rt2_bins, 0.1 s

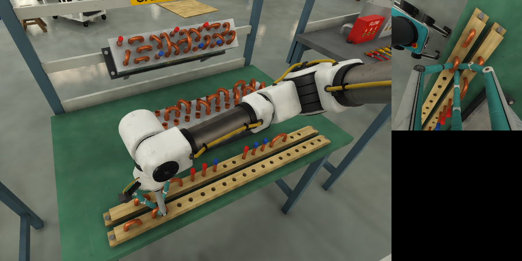R 392 80 22, 0 0 -100, 100 -1 0, 14, tips 0 -18 199, 9 6 200, -10 6 200. Base. Camera 85 134 620, 62 -34 -70, -46 -89 2

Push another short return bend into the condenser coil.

0 128 128 128 128 128 128 242 128 128 128 127 127 127 125 130 127 128 128 128
